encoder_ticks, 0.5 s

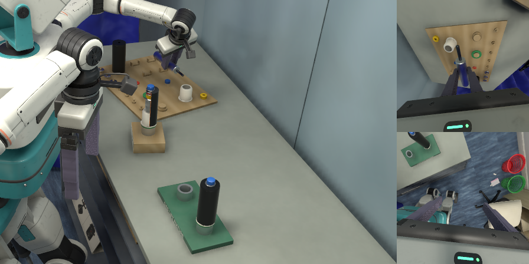R joints 142 62 -98 116 -50 113 -120, 300 -279 1152, 0 0 -100, 0 -100 0, 128. L joints 92 85 -94 99 -117 106 -34, 341 625 926, -20 50 -84, -73 -65 -22, 27. Torso joints 331. Base. Camera 557 -1138 1864, -4 83 -56, 99 12 10
3661,2758,939,3363,1480,3335,684,128,3097,3017,975,3175,713,3257,1659,27,331,0,0,2048

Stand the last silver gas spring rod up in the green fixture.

3661,2759,939,3364,1480,3335,684,128,3164,2860,947,3281,858,3334,1897,0,331,0,0,2048
